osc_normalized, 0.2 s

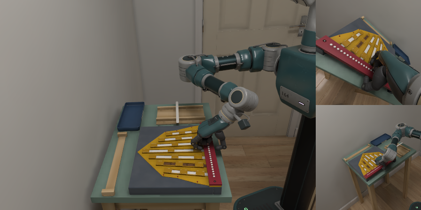R 456 21 886, 0 0 -100, 92 -39 0, 28, tips 16 17 107, 16 77 107, 7 43 74, -10 40 66, -21 39 59. Base. Camera 813 617 1472, -25 -83 -49, -94 33 -7

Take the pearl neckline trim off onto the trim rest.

[-0.006, -0.002, -0.004, 0.000, 0.000, 0.000, 0.49, 0.003, 0.033, 0.000, 0.004, -0.033, 0.003, 0.000, 0.000, 0.000, 0.000, 0.000, 0.000, 0.000, 0.000, 0.000, 0.000, 0.000, 0.000]
